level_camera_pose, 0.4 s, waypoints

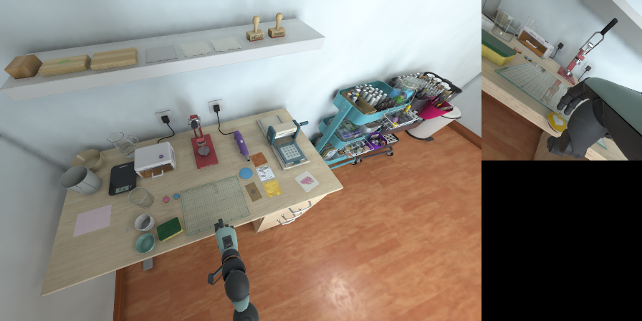R -83 759 113, -12 92 36, -29 -38 88, 47, tips 15 16 124, 23 78 126, 5 78 125, -11 40 66, -27 37 59. Base. Head -17 57. Camera 1508, 0 84 54, 100 0 0
R479690278488592536471462588047t500500500i500500500m500500500r500500500l500500500 B500500500 E500500

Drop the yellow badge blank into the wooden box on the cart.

R479692278476565572479424562047
